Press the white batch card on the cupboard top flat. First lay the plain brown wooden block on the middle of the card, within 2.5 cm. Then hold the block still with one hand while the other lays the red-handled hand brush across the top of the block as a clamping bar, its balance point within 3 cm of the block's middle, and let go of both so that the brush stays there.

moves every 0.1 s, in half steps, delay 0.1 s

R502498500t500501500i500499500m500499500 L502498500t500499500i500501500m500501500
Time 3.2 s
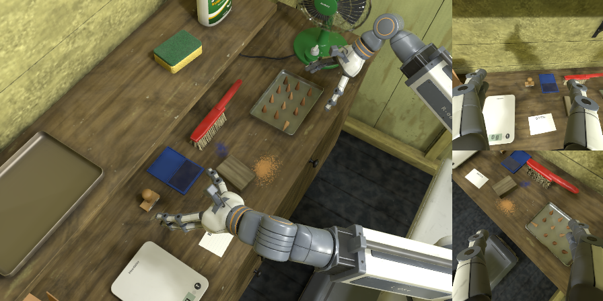C560 R566739444443581485477502597126t500425646i512574647m488574647e617696434 L479708342432549554564503577126t500575645i512426647m488426647e543687307

R497498504504498501500t500509500i500491500m500491500 L505504505t500491500i500509500m500509500
R492500509509496504500t500512500i500488500m500488500 L508516514498500498500t500488500i500512500m500512500
R487502516515494507500t500511499i500489499m500489499 L511530527497500495500t500489500i500511500m500511500
R483504523521492508500t500508499i500490499m500490499 L515540540495500493500t500492500i500510500m500510500
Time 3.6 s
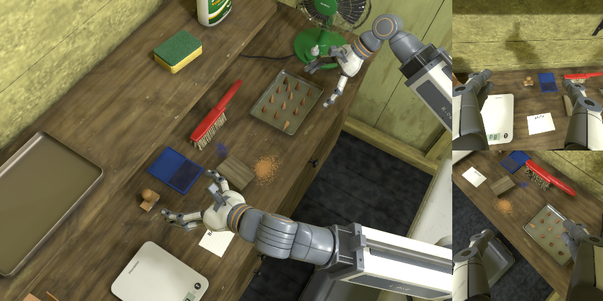C560 R565739446442580487475497597111t500435646i512563647m488563647e616696434 L480711344433550554564503577112t500565646i512436647m488436647e544688308

R478506528527490509500t500506500i500489500m500489500 L517550550495502493500t500494500i500504500m500504500
R476508532531488510500t500506500i500488500m500488500 L518558556493502493500i500504500m500504500
R474508532533488510500t500506500i500488500m500488500 L517560560494500491500t500497501i500506500m500506500
R474506532532488512500t500507500i500488500m500488500 L518560563494500491500t500501500i500502500m500502500
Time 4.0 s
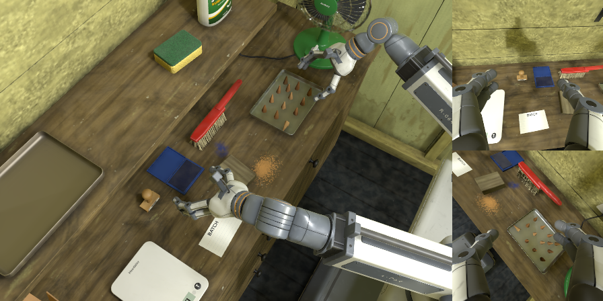C560 R560741453437578499468476592089t500444646i512550647m488550647e614698434 L483723356436556552564503576098t500558646i512443647m488443647e545695317

R476506532530488512500t500508500i500495500m500495500 L521560561494502491500t500496500i500504500m500504500
R475508534530488512500t500509500i500496500m500496500 L525560560494502491500t500484500i500511501m500511501
R475508534530488512500t500509500 L529558559494502491500t500500499i500498500m500498500
R476508532533488510500t500501500i500496500m500496500 L534558557494502491500
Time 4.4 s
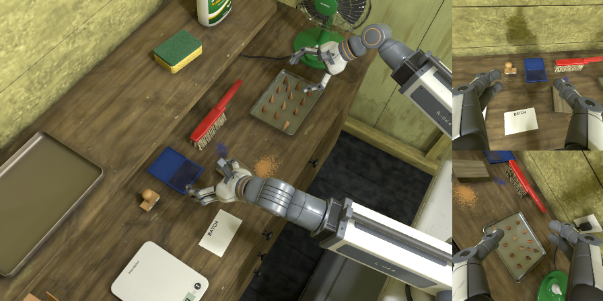C560 R554743460430571510463453580071t500453646i512542647m488542647e613703435 L488737369440563550565502576081t500549647i512451647m488451647e547702328

R476506532533488510500t500510499i500488499m500488499 L536560556494500491500
R474506532530488512500t500501500i500499500m500499500 L538560554494500491500
R475508534530488512500t500512499i500495500m500495500 L543558549492502488500
R475508534530488512500t500499500i500505500m500505500 L549558544492502488500
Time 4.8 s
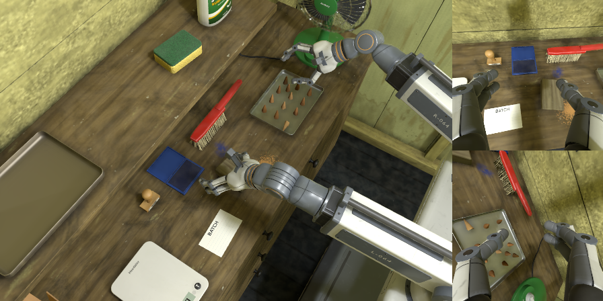C560 R548744467424563517461435565058t500460645i512535646m488535646e611708437 L495749380444569547565501576095t500557645i512444647m488444647e550710339

R473506534532488512500 L549560542492502488500
R474508532532488512500 L545560543
R476508532531488510500 L537558540497502495500
R475508534531486510500 L533552531497500495500
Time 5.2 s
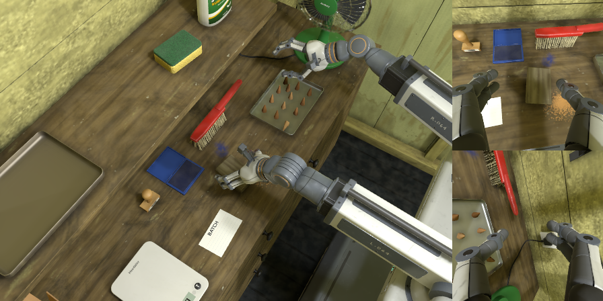C560 R542747476417550524462417541063t500459645i512539646m488539646e609716441 L506765391450575543566501575096t500557645i512444647m488444647e556717348

R476508532531488510500 L526540521499500496500
R478508528527490509500 L520528514
R483504523523492508500 L513518509498500498500
R488502518517494507500 L511514506
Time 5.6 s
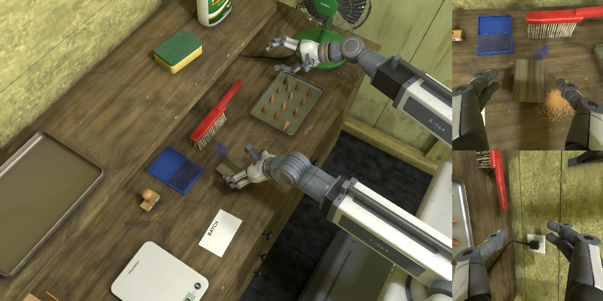C560 R537749482412540526465409521063t500459645i512539646m488539646e606723446 L511773395452577543566500575096t500557645i512444647m488444647e559724353

R494500509509496504500
R498498502 L502500498
hold
hold
hold
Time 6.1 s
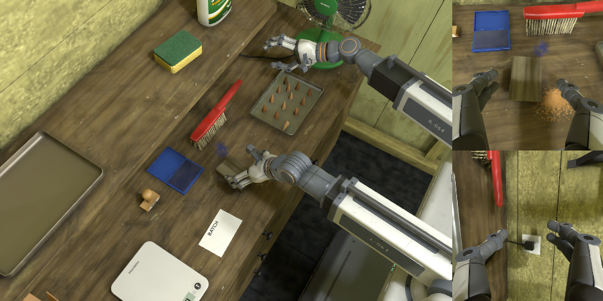C560 R535749485410535526467406513063t500459645i512539646m488539646e605725449 L512775396453578542566500575096t500557645i512444647m488444647e560725354

hold
L502496498
R503494496 L502494498
hold
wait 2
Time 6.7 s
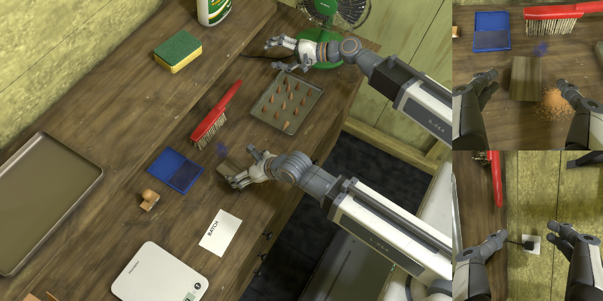C560 R535749484410535526467406513063t500459645i512539646m488539646e605725449 L512775396453578542566500575096t500557645i512444647m488444647e560725354

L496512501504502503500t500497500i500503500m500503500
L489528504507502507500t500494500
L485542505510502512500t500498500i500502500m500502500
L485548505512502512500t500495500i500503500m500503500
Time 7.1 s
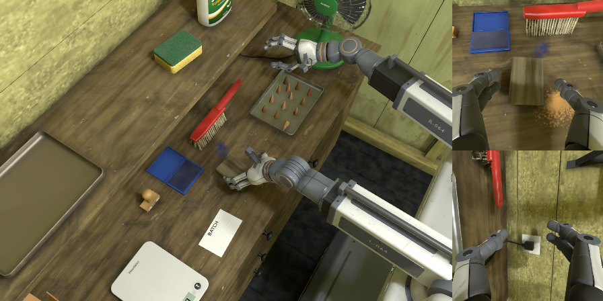C560 R535749484410535526467406513063t500459645i512539646m488539646e605725449 L511778396451575544567500574091t500554645i512446647m488446647e559728353

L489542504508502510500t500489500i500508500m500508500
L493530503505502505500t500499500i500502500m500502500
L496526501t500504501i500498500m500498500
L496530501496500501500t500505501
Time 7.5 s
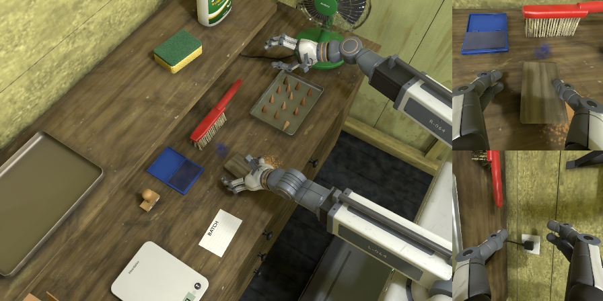C560 R535748484410535526467406513063t500459645i512539646m488539646e605725449 L508785398447568551568498573083t500550645i512451647m488451647e559738351

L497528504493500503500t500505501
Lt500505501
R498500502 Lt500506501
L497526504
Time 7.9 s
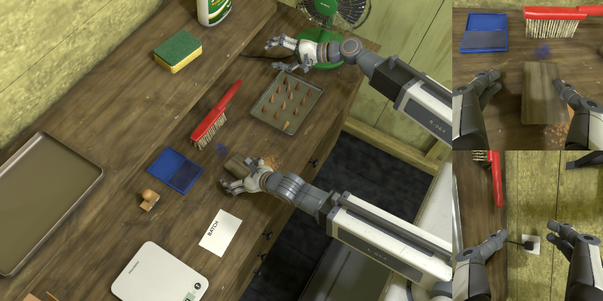C560 R535748484410535526467406513063t500459645i512539646m488539646e605725449 L508785398448566554568495573087t500551645i512448647m488448647e558739350

Lt500507501
L499524506t500510501i500496500m500496500
L501508504484498501500t500510500
R498500502 L506490501478500498500t500506500
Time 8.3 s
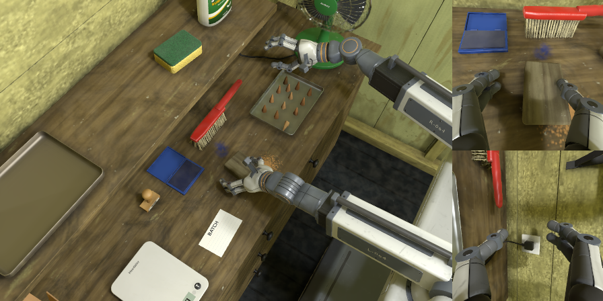C560 R535749484410535526467406513063t500459645i512539646m488539646e605725449 L508786398448567553568495573096t500559646i512446647m488446647e558739350

L518472503474500495500
L531458506475498493500t500499500
R502496498 L538466505481498492500t500496500
L534482504487498493500t500495500
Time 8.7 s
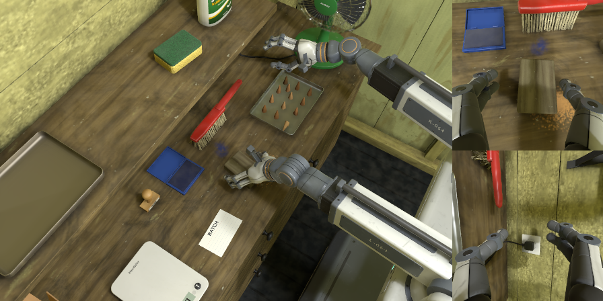C560 R535749484410535526467406513063t500459645i512539646m488539646e605725449 L513780399452577541568503574100t500562646i512444647m488444647e560731356

L526490505491498496500
L520492504494500497500
L510496500496500497500
hold
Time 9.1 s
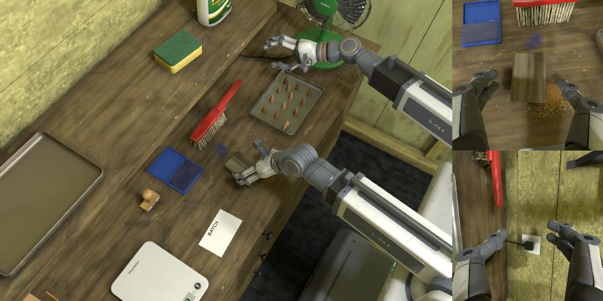C560 R535749484410535526467406513063t500459645i512539646m488539646e605725449 L518778399454581536567505574097t500558646i512444647m488444647e563727359

hold
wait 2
L497506504507502505500
L491516506515502509500t500492500i500505500m500505500
L486526508518502512500t500498500i500502500m500502500
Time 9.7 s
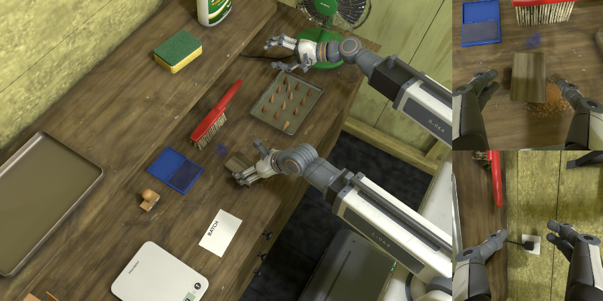C560 R535749484410535526467406513063t500459645i512539646m488539646e605725449 L517779400453580538567505574096t500558646i512444647m488444647e563727359

L486534508520504514500t500494500i500505500m500505500
L491532504516504511500t500485500i500512500m500512500
L496528501509502506500t500499500i500502500m500502500
L500522500506500503500t500505500i500497500m500497500
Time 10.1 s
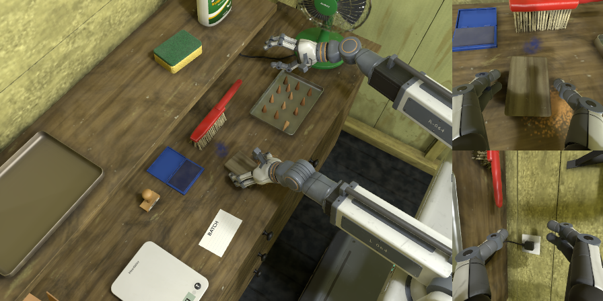C560 R535749484410535526467406513063t500459645i512539646m488539646e605725449 L514786402448570549569501572081t500549646i512450647m488450647e564737355

L500514500t500509500
L500506498
hold
hold
